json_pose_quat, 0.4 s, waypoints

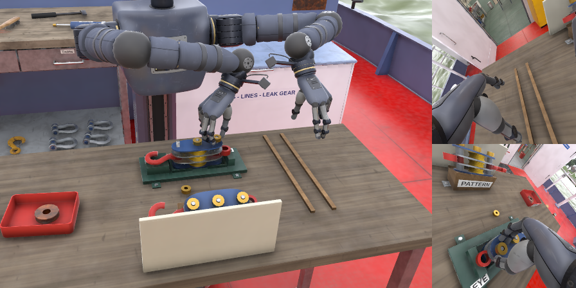R 425 54 95, 0 0 -100, 44 -90 0, 30, tips 15 24 124, 23 70 125, 7 69 125, -10 40 66, -21 40 59. L 511 291 143, 2 0 -100, -99 -13 -2, 96, tips 16 12 123, 24 -106 124, 7 -106 126, -10 -40 66, -21 -39 60. Base. Camera 1387 -341 734, -78 32 -54, 35 93 4
{"right": {"position": [0.425, 0.054, 0.095], "rotation": [0.002, -0.975, -0.224, -0.001], "gripper": 0.030, "thumb": [0.015, 0.024, 0.124], "index": [0.023, 0.070, 0.125], "middle": [0.007, 0.069, 0.125], "ring": [-0.010, 0.040, 0.066], "little": [-0.021, 0.040, 0.059]}, "left": {"position": [0.511, 0.291, 0.143], "rotation": [0.005, -0.753, 0.658, -0.007], "gripper": 0.096, "thumb": [0.016, 0.012, 0.123], "index": [0.024, -0.106, 0.124], "middle": [0.007, -0.106, 0.126], "ring": [-0.010, -0.040, 0.066], "little": [-0.021, -0.039, 0.060]}, "base": [0.000, 0.000, 0.000]}

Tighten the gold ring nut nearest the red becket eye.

{"right": {"position": [0.425, 0.053, 0.096], "rotation": [0.002, -0.799, -0.602, 0.001], "thumb": [0.014, 0.024, 0.124], "index": [0.024, 0.069, 0.125]}, "left": {"thumb": [0.015, 0.012, 0.123], "little": [-0.021, -0.039, 0.059]}, "base": [0.000, 0.000, -0.001]}
